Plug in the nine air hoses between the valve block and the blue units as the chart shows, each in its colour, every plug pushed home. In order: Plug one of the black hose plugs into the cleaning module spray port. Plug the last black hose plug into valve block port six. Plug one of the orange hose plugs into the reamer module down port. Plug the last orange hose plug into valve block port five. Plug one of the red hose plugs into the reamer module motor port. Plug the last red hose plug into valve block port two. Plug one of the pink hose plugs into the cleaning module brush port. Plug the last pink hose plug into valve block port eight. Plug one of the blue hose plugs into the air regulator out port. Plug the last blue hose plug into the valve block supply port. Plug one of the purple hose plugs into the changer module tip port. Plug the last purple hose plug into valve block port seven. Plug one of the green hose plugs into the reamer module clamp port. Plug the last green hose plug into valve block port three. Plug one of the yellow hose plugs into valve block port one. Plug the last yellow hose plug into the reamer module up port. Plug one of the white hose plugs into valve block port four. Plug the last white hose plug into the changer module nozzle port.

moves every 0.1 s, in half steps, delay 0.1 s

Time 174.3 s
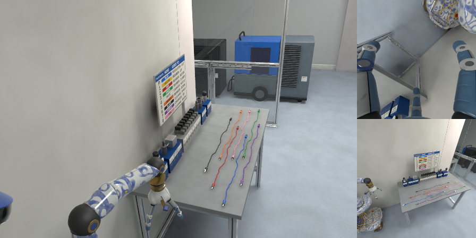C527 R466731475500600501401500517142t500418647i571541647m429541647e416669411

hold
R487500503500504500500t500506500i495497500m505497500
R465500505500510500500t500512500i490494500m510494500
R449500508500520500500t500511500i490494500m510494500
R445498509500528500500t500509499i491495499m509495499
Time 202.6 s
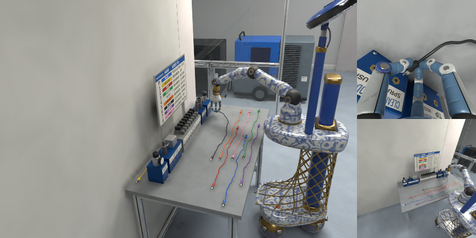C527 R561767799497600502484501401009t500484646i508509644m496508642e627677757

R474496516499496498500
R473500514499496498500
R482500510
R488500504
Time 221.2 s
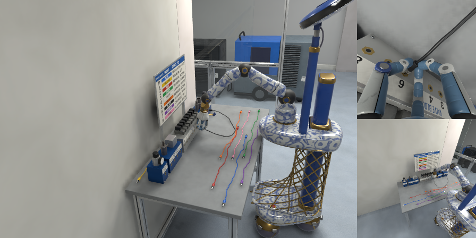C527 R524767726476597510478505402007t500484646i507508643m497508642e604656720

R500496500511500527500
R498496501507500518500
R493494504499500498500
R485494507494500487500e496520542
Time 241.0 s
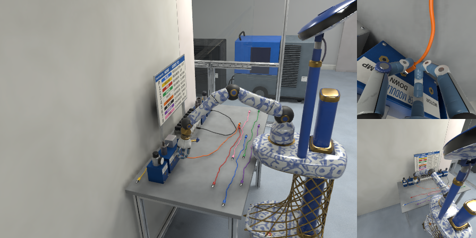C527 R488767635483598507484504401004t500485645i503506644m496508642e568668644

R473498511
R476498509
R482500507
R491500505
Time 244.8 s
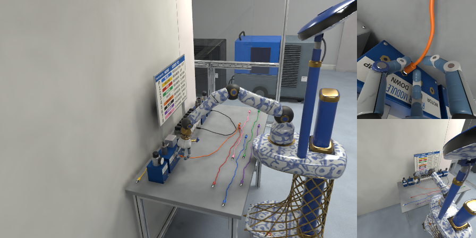C527 R488767636482598508485505401025t500479647i518510646m483511647e569666644

hold
Rm495498500
R498496501t500499500i501501500m493499500
R509480498499506498500t500496500i503502500m490501500
R523460497499510498500
R547450510497520497500m493502500
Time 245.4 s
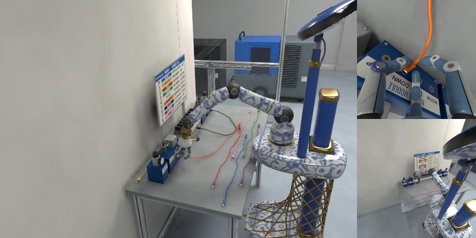C527 R490763635482598508482505402033t500476647i520512646m475511647e571662644

R569448531499528496500m501501500
R581460552499532496500m504501500
R583474567498534494500m505500500
R581486574496534495500
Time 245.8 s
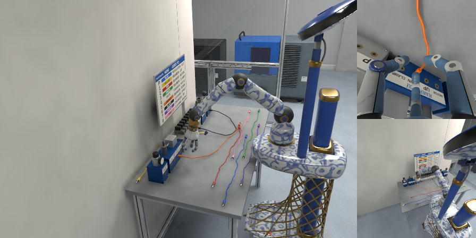C527 R506755645486598510461504408034t500475647i521512646m477512647e582648647

R580492579498534494500
R578498583498534494500
R575500583496534495500
R574502581497534497500
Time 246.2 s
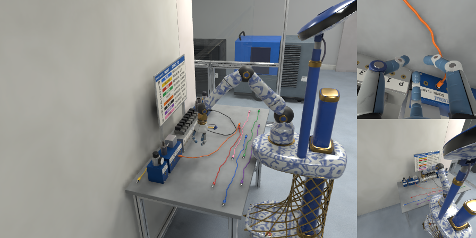C527 R523754662490599510439502420033t500475647i521512646m478512647e591641653

R574502581497534497500
R574502581496534495500
R575502583496534495500
R573502580497532497500
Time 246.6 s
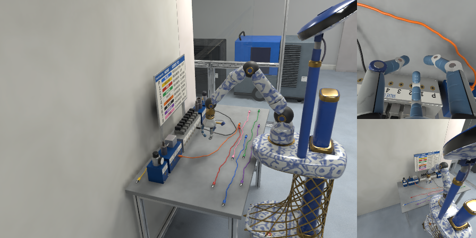C527 R538755679495599510422502438033t500475647i521512646m478512647e599637658

R573502580497532497500
R574500581497532497500
R574502581497534497500
R573502580496534498500
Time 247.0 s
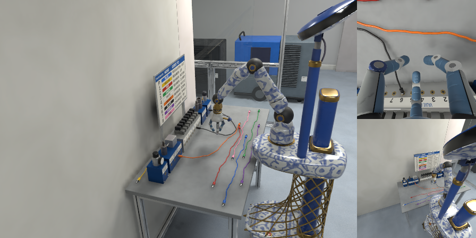C527 R554755696498600508409502458033t500475647i521512646m478512647e606635664

R574502581497534500500
R574502581497532500500
R574502581497532500500
R573502583497534500500
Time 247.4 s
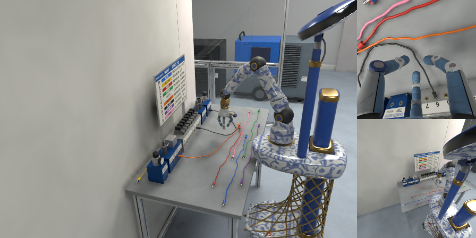C527 R570756713500600506402501481033t500475647i521512646m478512647e612635671

R574504581497534500500
R574504581497532500500
R574504581497532500500
R573508580497534500500
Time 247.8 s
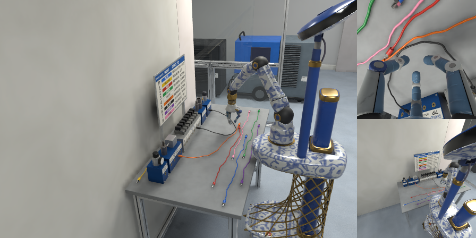C527 R586757731501600503400500506033t500475647i521512646m478512647e618638680

R573514580497534500500
R568524574497532500500
R560532567498528501500
R539538545500524503500
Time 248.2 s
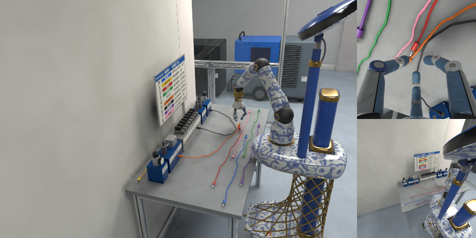C527 R600761746501600500404501528033t500475647i521512646m478512647e622645690

R521540522501518502500
R507528505500510500500
hold
hold
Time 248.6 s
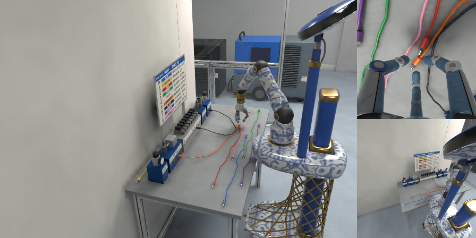C527 R603767749500600499407500537033t500475647i521512646m478512647e622649694

R499498498
hold
hold
R491522515
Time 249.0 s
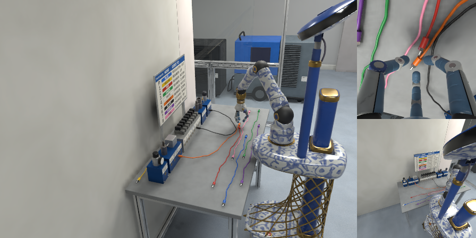C527 R603767749500600500407500537033t500475647i521512646m478512647e622649693

R486542527
R488546523
R496534508
R499524498
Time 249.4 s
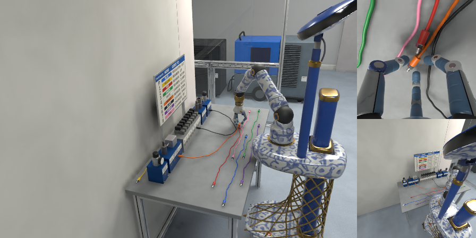C527 R601775753500600499407500537033t500475647i521512646m478512647e620656699

R500516497
R500508500
hold
hold
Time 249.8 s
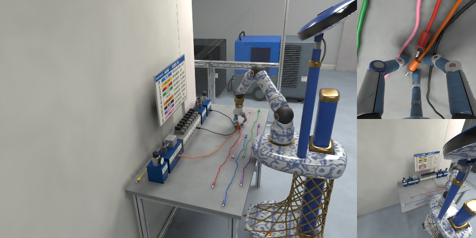C527 R601777753500600500407500537033t500475647i521512646m479512646e620657699

Rt500505500i496498500m504498500
hold
R502502499500500500500t500505500i496497500
Rt500505500i496497500m504498500
Rt500505500i496497500m504498500
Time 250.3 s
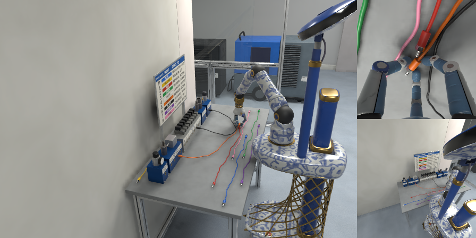C527 R601777753500600500407500537024t500480647i517510646m483510646e620657699

Rt500503500i496498500
Rt500506498i493496497m507496497
Rt500519490i477487486m522487486
Rt500530481i466480472m533480473
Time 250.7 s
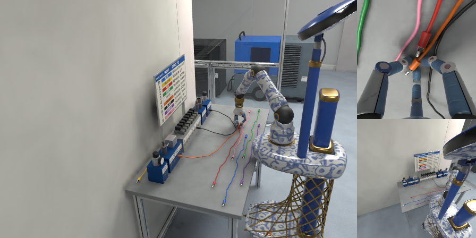C527 R601777753500600500407500536017t500483647i514509647m487509646e620657699

Rt500532478i465478468m531480471
Rt500532479i469478470m525481475
hold
Rt500526484i474481478m518483483
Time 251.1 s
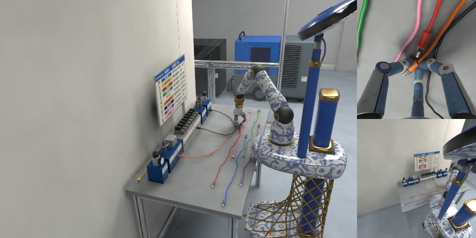C527 R601777753500600500407500536008t500485646i509509644m497508641e620657699

Rt500523487i478483482m514485487
hold
R496488501500496500500
R493464504500488500500
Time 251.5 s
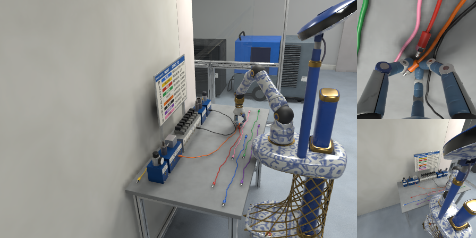C527 R601777753500600500407500536009t500484646i509509645m497508642e620656699

R485444504500480500500
R478432505500472500500
R468432502500464500500t500524486i476482480m516484485
R462436500500462500500
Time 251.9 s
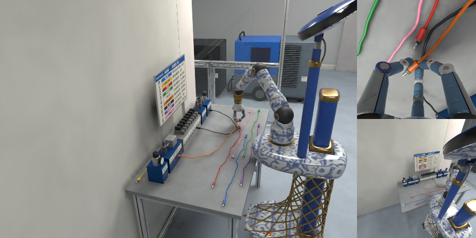C527 R597765754500600500402500520009t500484646i509509645m497508642e621651695

R451444496500462500500t500527483i473480476m519483481
R440456492500464500500t500523487i478483482m515485487
R433468488500464500500
R429478486500462500500
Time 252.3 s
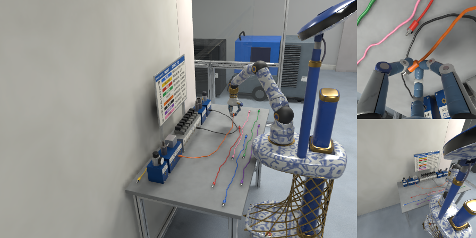C527 R586754752500600501400500493009t500484646i509509645m497508642e618648692

R428486481500464500500
R428492478500464500500
R427494474501462502500
R431498469501462502500
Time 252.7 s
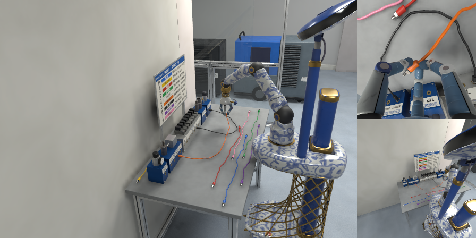C527 R571752748500600501406501466009t500484646i509509645m497508642e613650691

R433500462501464502500
R437502458500464500500
R442504451500464500500
R446506446501464502500
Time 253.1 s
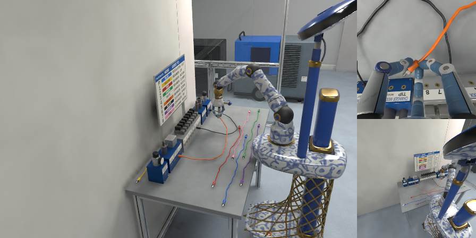C527 R557752740500600501419501442009t500484646i509509645m497508642e607651689

R449508444500464503500
R453510443498462501500
R456512440500462500500
R455514439500462500500
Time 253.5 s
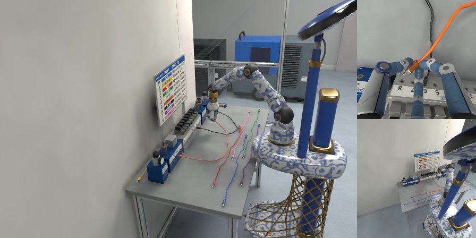C527 R546754728499600501438500422009t500484646i509509645m497508642e603651686

R455518441500464500500
R453524445498464501500
R449530456498464501500
R446538469501462502500
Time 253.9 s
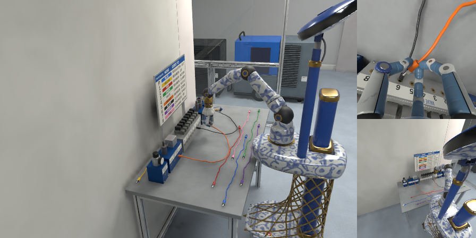C527 R536759716499600501461500408009t500484646i509509645m497508642e598655684

R452542485501466502500t500525486i476482480m516484485
R462540498501472502500
R478526505500482503500t500527483i473480476m519483481
R490512503t500530480i471479472m522481477
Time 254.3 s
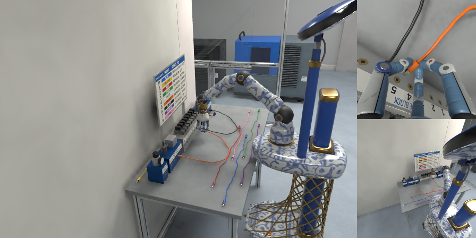C527 R527767714498600501483501401009t500484646i509509645m497508642e592663686

R498502501t500529481i471479473m521481478
Rt500524486i477483481m516485485
Rt500523487i478483482m515485487
R494498505
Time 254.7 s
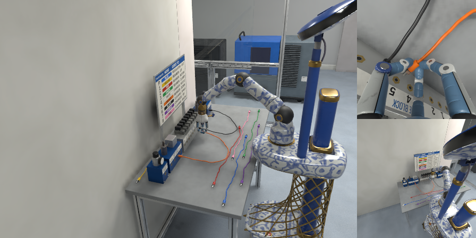C527 R526768714497600501485500401009t500484646i509509645m497508642e592663686

R483498511502500499500
R477498513
R480500511
R485500507
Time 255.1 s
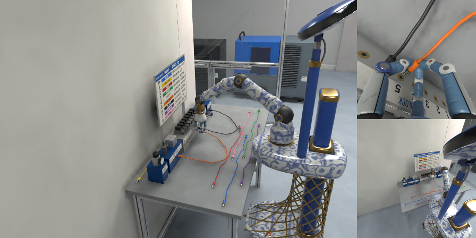C527 R523767716498600501485501401009t500484646i509509645m497508642e589667686

R487500506
R491500502501500504500
R494500499506500513500
R496500501507500515500t500526484i474481478m518483483
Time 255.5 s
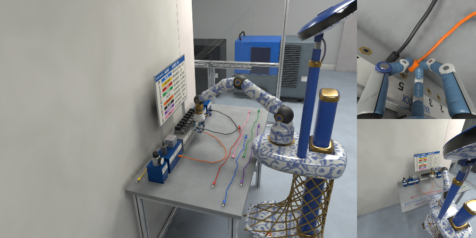C527 R521768717494600503485502401009t500484646i509509645m497508642e590666686

Rt500529482i471479474m521482479
R497498500500500503500t500532479i469478470m523480475
R497498500
hold
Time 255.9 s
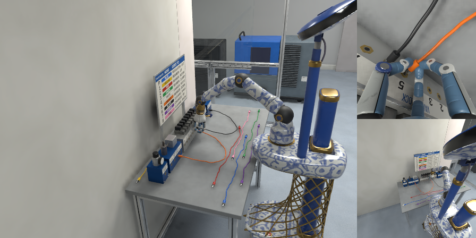C527 R520768717490599504485503401008t500485646i509509644m497508642e591665686

R498498501501500502500t500531479
R498496501504502512500
R499494498509504524500
R500494497512504531500
R500494500512502534500
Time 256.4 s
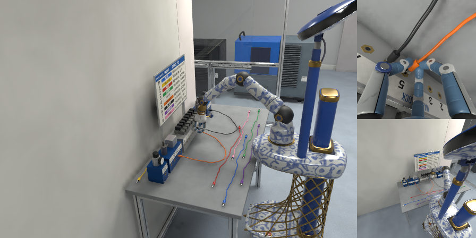C527 R520768717480598509482505402008t500485646i508509644m498508642e595659686

R500494500512502534500
R500494500510502531500
R493494501504502512500
R487492506496502493500
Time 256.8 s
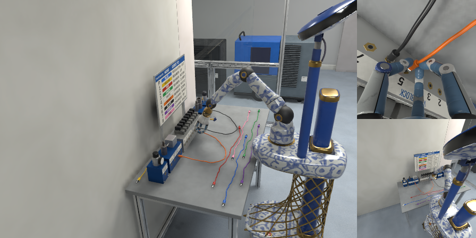C527 R520768717461590516479508403008t500485646i508509644m498508642e598654684

R481492508496500488500
R479494509
R476496509
R475496510
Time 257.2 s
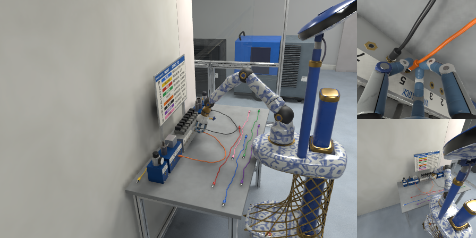C527 R519767718467594514479507402009t500485646i509509644m499509641e596657685

R474496509
R480498504
R488498502
R497498500
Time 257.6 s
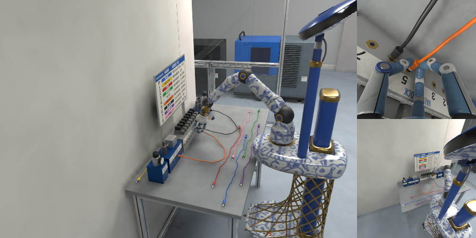C527 R518767718468594514479507402009t500485646i509509644m499508641e596657685

R502498499
R503498497
R503498497
hold
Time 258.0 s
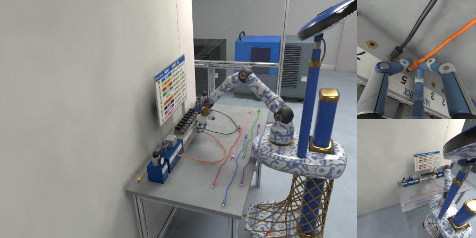C527 R518767718466593514479507402008t500484646i508509644m498508642e597656685

hold
Rt500529481i472480474m521481478
Rt500518490i483487488m509488491
R502498499t500502498i501497499m492498501
Rt500496501i509502503m485502505
R500498500t500496500i511502503m487504505
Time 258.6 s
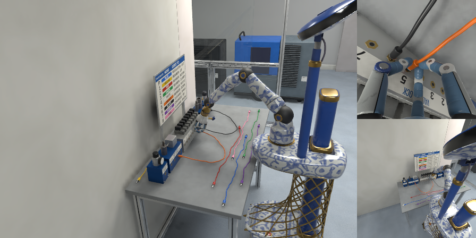C527 R518767718466593514480508402012t500482647i510509644m492507643e597656685

Rt500497500i511502503m489503504
Ri508501502m493502502
Rm493501501
Rt500501500i499500500m493501501
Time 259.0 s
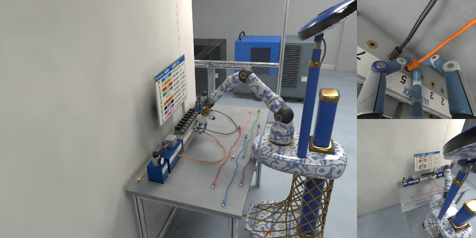C527 R519767718466593514480508402026t500479647i521511648m486510646e597656685

Ri497500499m492501501
hold
Rm492500502
R499496498t500497500i502501500m488502502
R511480494499496498500t500496500m486503502
R524460485499490496500t500496500m486503502
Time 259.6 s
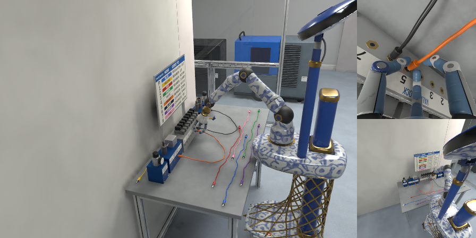C527 R520765717466593514481507402030t500478646i520512647m479512647e598655685

R532446463498482491500m490502501
R536444440496474488500m502500500
R527454416494468487500m506499499
R516468402496466485500m507499499
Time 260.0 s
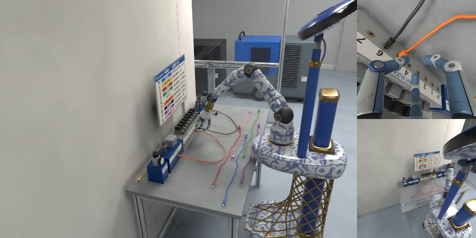C527 R526755706471595507498506400036t500475647i521512647m474513647e606646682

R504482394497466484500
R500490392497466484500
R498494393497466484500
R495494393499468486500m501500500
